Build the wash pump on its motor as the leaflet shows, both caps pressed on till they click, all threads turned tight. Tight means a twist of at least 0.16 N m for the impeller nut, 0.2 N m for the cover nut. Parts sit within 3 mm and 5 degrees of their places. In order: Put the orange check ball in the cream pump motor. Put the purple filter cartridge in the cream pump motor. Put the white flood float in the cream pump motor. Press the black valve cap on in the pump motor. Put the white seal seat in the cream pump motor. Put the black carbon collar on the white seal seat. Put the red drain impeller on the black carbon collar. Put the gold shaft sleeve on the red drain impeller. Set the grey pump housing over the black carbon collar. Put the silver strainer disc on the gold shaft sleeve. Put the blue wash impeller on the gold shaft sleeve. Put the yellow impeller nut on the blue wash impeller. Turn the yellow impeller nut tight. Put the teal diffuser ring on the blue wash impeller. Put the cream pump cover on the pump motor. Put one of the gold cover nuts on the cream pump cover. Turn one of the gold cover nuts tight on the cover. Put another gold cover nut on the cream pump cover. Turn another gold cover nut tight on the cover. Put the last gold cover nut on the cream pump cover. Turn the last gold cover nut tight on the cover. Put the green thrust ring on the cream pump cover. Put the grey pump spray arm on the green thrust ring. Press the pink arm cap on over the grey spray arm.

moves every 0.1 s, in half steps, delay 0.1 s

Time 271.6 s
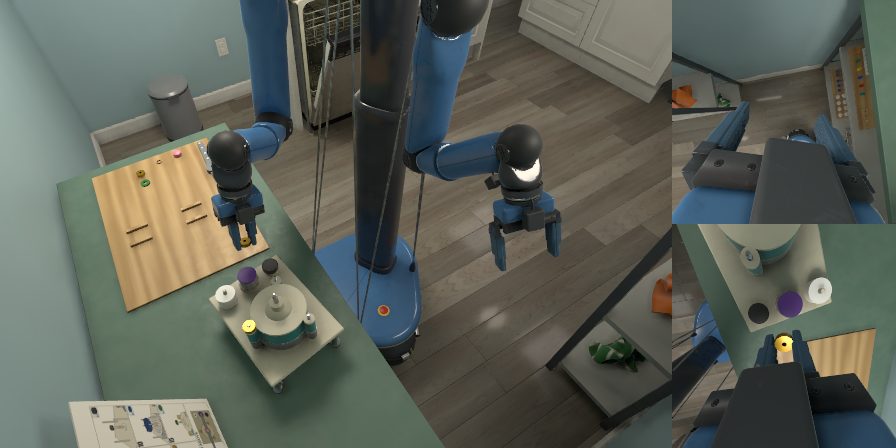C551 R446685384497597477422484440025e452669469 L585674368522588458403515481094e544674447

R574458408497456505500
R574460411502456505500
R574464411506458505500
R576472412509462504500
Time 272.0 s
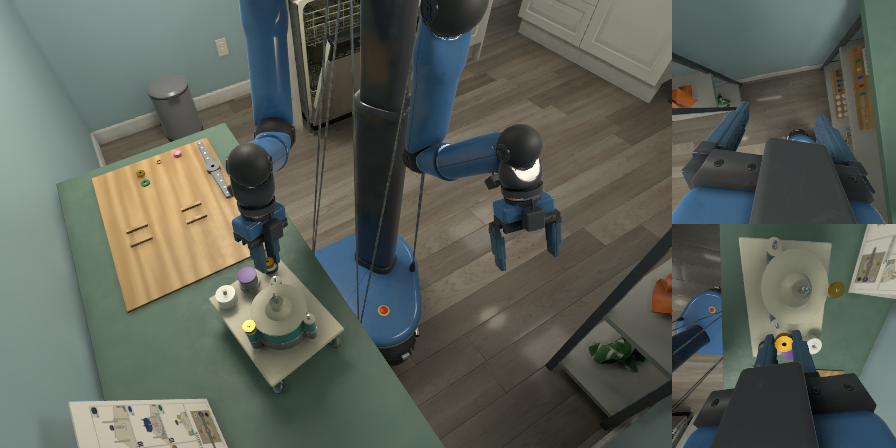C551 R462677365501598480446483418025e457659449 L585674368522588458403515481094e544674447

R575498420515464505500
R569524428522466506500
R556534442520470505500
R544532457514476502500
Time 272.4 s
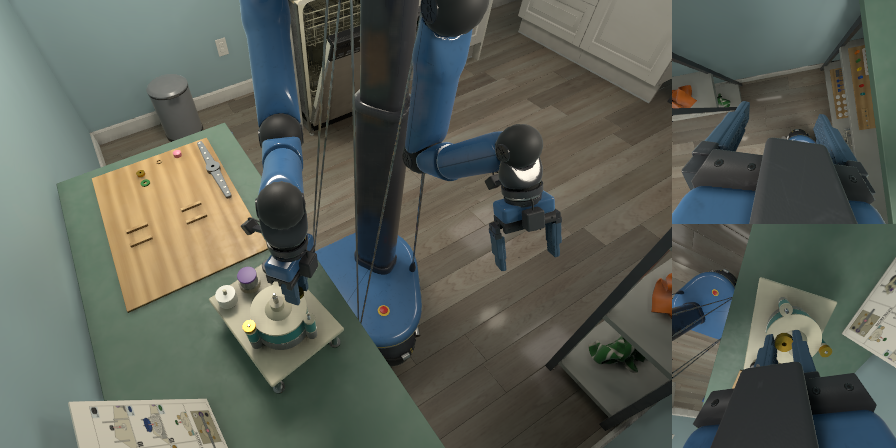C551 R475681351500600494466494406025e464644432 L585674368521588458403515481094e544674447

R528526473511484501500
R512520488508492502500
R502510496
hold
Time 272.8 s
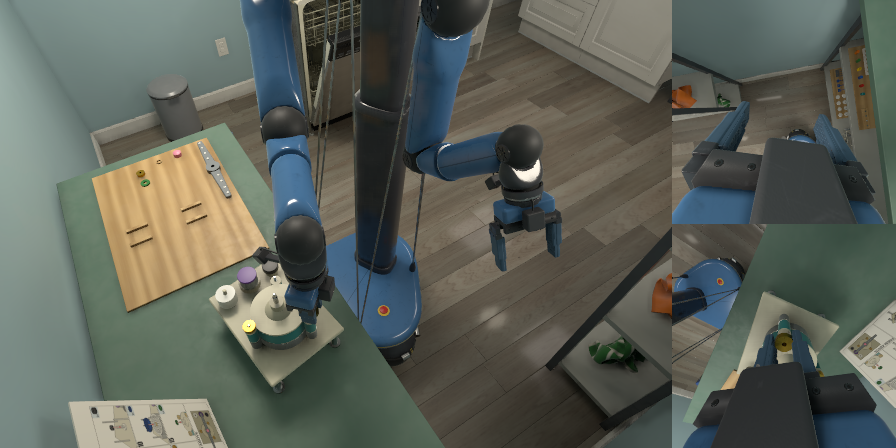C551 R479686348499600500473500404025e466636426 L585674368521588458403515481094e544674447

hold
hold
R500500500
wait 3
R496502503
